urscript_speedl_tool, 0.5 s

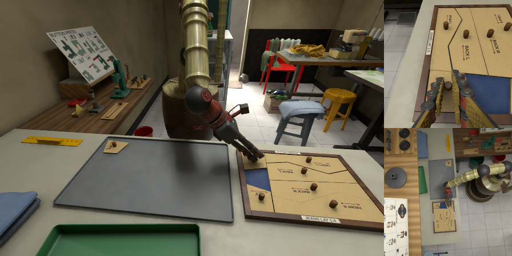R 213 421 479, 71 71 -4, -5 0 -100, 13. Camera 470, 0 55 84, 100 1 0

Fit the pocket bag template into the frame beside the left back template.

speedl(in_tool([-0.005, -0.007, 0.002, 0.00, 0.00, 0.00]), a=5)
rq_move(204)
